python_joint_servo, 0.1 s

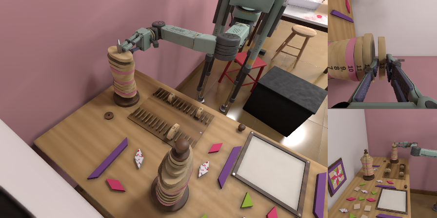R joints -2 99 96 112 -9 -98 -9, 743 -413 265, 98 -18 -1, 1 -1 100, 20. Torso joints 594. Base. Camera 1310 16 695, -61 -24 -76, -43 90 6
arm.servo_j([-0.040, 1.733, 1.672, 1.956, -0.149, -1.717, -0.151])
arm.gripper.move(0.020)
torso.move(0.594)
base.move(0.000, 0.000, 0.000)

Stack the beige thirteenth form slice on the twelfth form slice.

arm.servo_j([-0.039, 1.733, 1.670, 1.967, -0.150, -1.729, -0.151])
arm.gripper.move(0.031)
